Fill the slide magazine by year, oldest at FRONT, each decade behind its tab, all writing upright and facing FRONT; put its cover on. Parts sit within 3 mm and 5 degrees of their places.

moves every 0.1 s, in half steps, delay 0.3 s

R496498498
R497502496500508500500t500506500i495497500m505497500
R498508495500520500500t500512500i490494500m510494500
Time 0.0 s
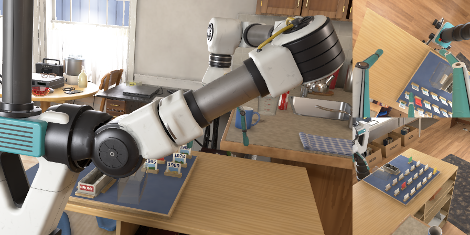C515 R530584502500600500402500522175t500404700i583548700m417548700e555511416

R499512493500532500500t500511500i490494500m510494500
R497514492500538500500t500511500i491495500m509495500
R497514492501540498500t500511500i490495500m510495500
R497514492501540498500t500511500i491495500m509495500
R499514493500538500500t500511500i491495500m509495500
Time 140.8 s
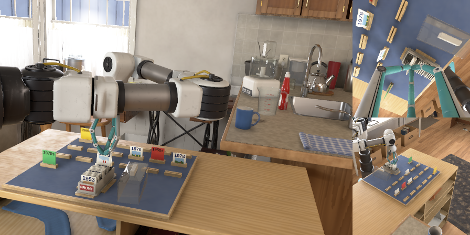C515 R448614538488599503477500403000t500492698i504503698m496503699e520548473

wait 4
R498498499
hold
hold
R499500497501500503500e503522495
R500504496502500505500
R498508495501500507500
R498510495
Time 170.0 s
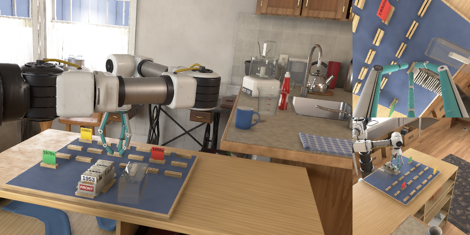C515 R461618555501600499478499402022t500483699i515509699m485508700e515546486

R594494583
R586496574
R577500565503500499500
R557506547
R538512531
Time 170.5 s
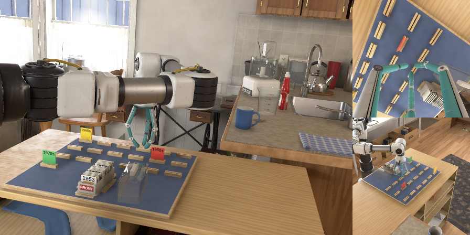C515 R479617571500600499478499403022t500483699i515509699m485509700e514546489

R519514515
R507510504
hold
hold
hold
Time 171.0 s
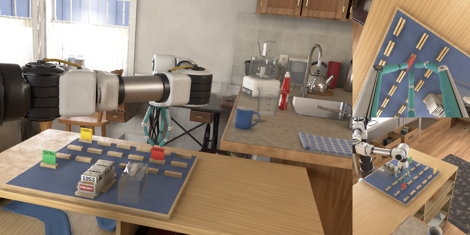C515 R491619582500600499478499403022t500483699i515509699m485508700e511546494

R500506496m501499500
R498516495t500504500i496498500m504498500
R498520495m504498500
R497514496t500504500i496498500m505498500
R499506497t500504500i496498500m504497500
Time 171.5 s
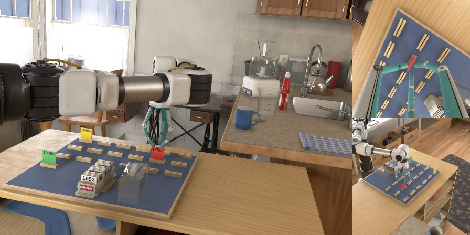C515 R491620582500600500478500403021t500483699i515509699m485508700e511546494

Rt500504500i497498500m504497500
Rt500504500i496498500m504497500
Rt500505500i497498500m501500500
Rt500499500i496498500
R497494496i496497500
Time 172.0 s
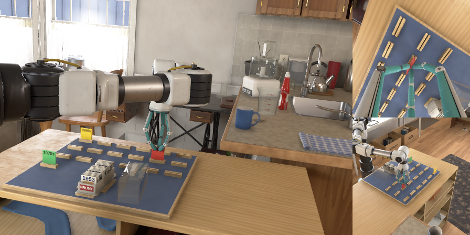C515 R491623582500600500478500403006t500490699i508505699m492504700e511546494

R497476496i496496500
R497450496t500506499i497497498m505496498
R498414495t500512497i491494495m512493495
R496390491t500515494i485491491m517490492
R481390467i484490491m517490492
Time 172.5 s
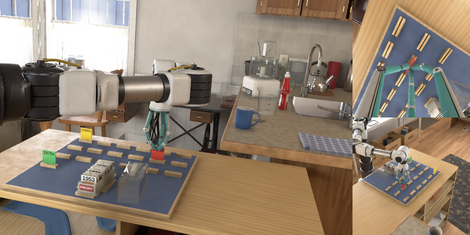C515 R491623582500600500478500403004t500489700i504503700m493505700e511546494

R460408439t500513495i484489492e516504474
R441442411499500502500i485490493e526510455
R427468392500500504500t500514495e530514441
R422488385501500507500e531514435
R420496380500500509500e531514428
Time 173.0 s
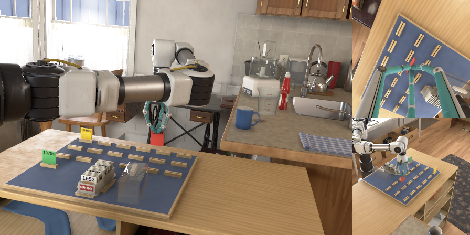C515 R487603576500600501478501403000t500492699i504503698m495504699e513546490

R419500379501500512500e528516429
R419500379501500512500e523516429
R419500379501500512500e522516432
R417500378499500511500i484490492e516514439
R419500379499500511500e514512442
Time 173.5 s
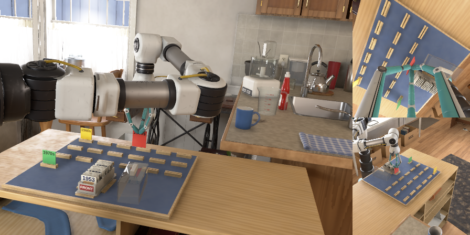C515 R471601553495600502478501403000t500493699i504503699m495504699e520549475

R418498381e512514447
R418498381499500506500e510510455
R420500384e505508469
R429512398e504506475
R443522419e503508477
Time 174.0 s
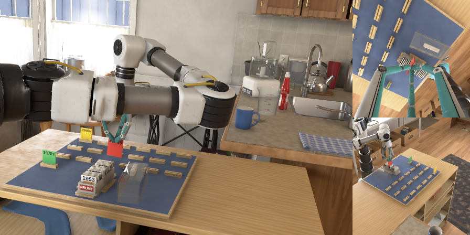C515 R455601528490599504477501403000t500493699i504503699m495504699e523552464

R462534447
R478536473
R492528489
R497516496
R498506499
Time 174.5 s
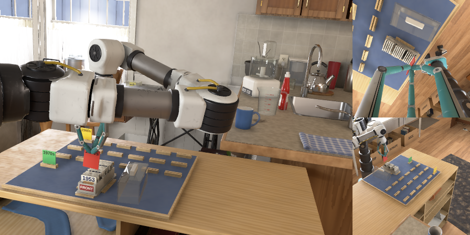C515 R443604511489599503477501403000t500493699i504503699m495504699e523552461

hold
R498500499
hold
hold
hold
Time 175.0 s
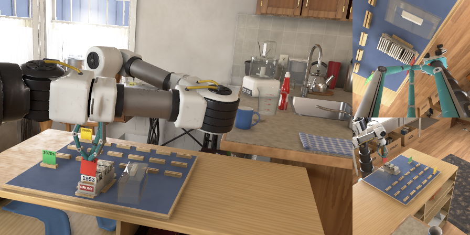C515 R442608510488599503477500403000t500493699i504503699m495504699e523552460

R498498499504500502500
R498502499506502505500
R499506497508502506500
R497508496
R497510496
R496512498
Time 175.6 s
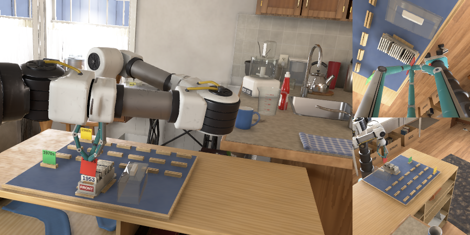C515 R442609510486599505477502403000t500493699i504503699m495504699e524553457

R498514499
R498514499
R498512499
R498512499
R498512499
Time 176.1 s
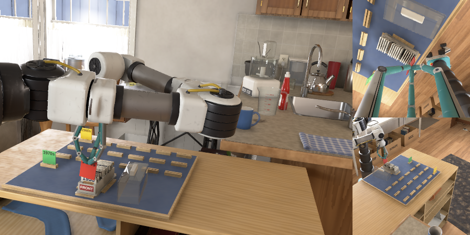C515 R442611510485599506477503403000t500493699i504503699m495504699e524553455

R499512497
R504508497e502508483
R505504496e500508482
R502504496499502497500e501504494
R496506498498502495500
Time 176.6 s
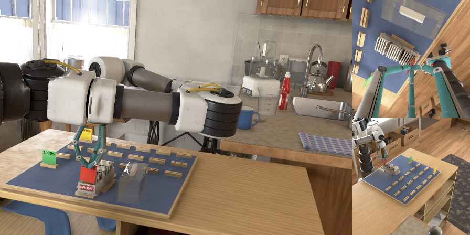C515 R442615510485599506476503403000t500493699i504503699m495504699e524553454

R491510500497500492500
R490512502497500489500
R490512502497500489500
R488510501498500487500
R488510501
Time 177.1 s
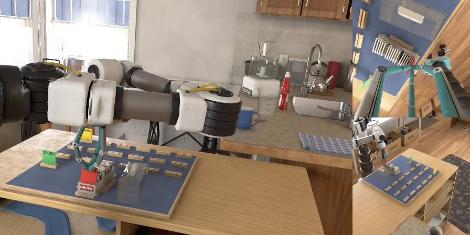C515 R442616510488599506476503403000t500493699i504503699m495504699e524553455

R491510500499500493500
R494512499498500495500
R494512499
R496512500500500496500
R496512500
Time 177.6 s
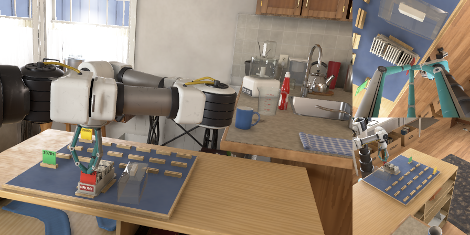C515 R441619510495600504476503403000t500493699i504503699m495504699e523551464

R496508498
hold
hold
hold
Rt500511496i487492494m513492494
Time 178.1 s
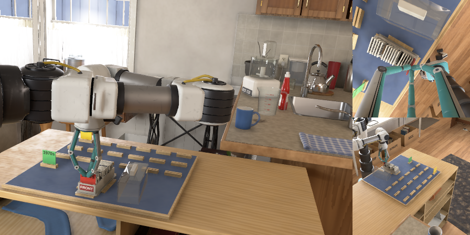C515 R441622510497600504476503403000t500493699i504503699m495504699e522550468

Rt500504499i495497498m505497498
Rt500499500i501500500m499500500
Rt500499500i501500500m499500500
Rt500499500i501501500m499501500
Rt500498500i502501500m498501500
Rt500495500i506503500m495502500
Rt500493500i508504500m493503500
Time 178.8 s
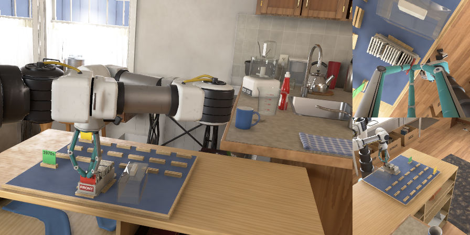C515 R441622510497600504476503403004t500490699i505505699m494505699e522550468

Rt500496500
hold
Rm498500500
R499486497i501500500m499500500
R498472499
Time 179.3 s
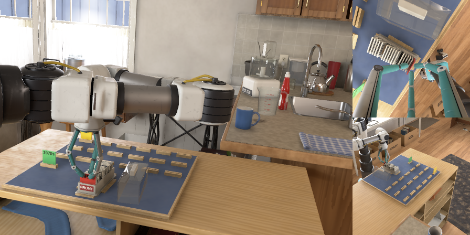C515 R441622510497600504476503403019t500484699i513509699m487508699e522550468

R493464517
R489466539t500499500
R481476576
R473486603
R469494621498500499500
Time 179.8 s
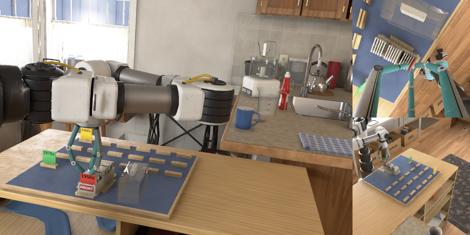C515 R441618512497600504476503403021t500484699i514509699m486508699e522550468

R467498629
R468498632
R468498632501500498500
R467498629
R467498629501498498500e441490584
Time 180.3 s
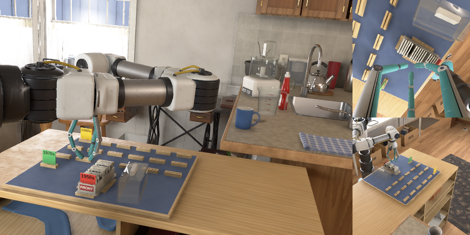C515 R434616537497600502476501403021t500483699i514509699m486508699e513547491

R467498629e438486580
R469496628501498498500
R469498628
R467498629501500498500
R467498629501500498500e416488576
